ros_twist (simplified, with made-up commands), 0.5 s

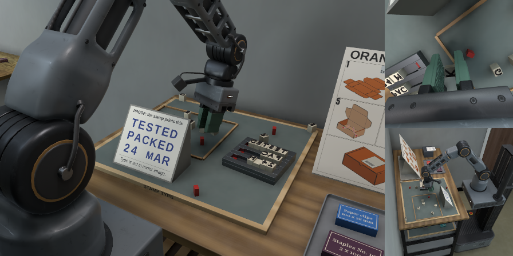R 499 -12 87, -26 8 -96, 40 92 -3, 19. Base. Camera -141 -353 469, 75 45 -47, 52 -86 0

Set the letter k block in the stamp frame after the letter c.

twist: {linear: {x: 0.019, y: -0.126, z: 0.003}, angular: {x: 0.27, y: -0.01, z: -1.40}}
gripper: {position: 0.013}
cmd_vel: {linear: {x: 0.000, y: 0.000}, angular: {z: 0.000}}
